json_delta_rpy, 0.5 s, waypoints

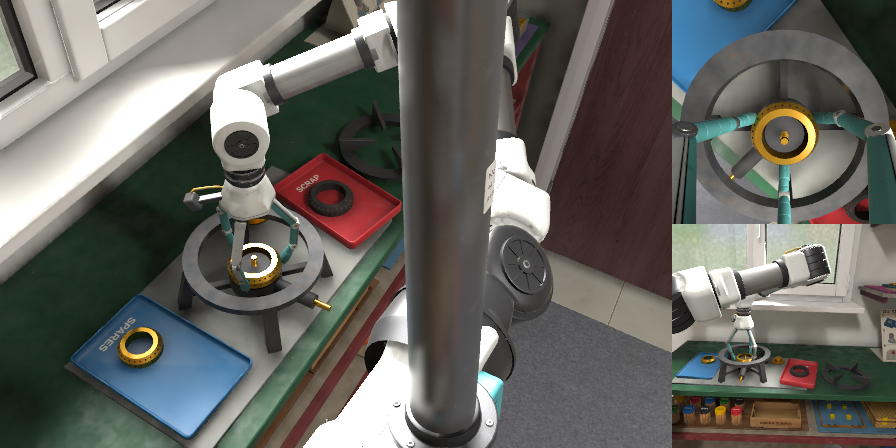R 466 -279 76, 0 0 -100, 35 -94 0, 83, tips 0 -47 199, 42 26 199, -41 24 199. Base. Camera -47 271 966, 37 -58 -73, -83 -56 2

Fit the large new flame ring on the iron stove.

{"arm": {"position": {"x": -0.9, "y": -0.1, "z": 0.7}, "grip": 0.50, "thumb": {"thumb_x": 0.0, "thumb_y": -1.2, "thumb_z": 0.0}, "index": {"index_x": 1.6, "index_y": 1.4, "index_z": 0.2}, "middle": {"middle_x": -1.9, "middle_y": 1.4, "middle_z": 0.4}}}
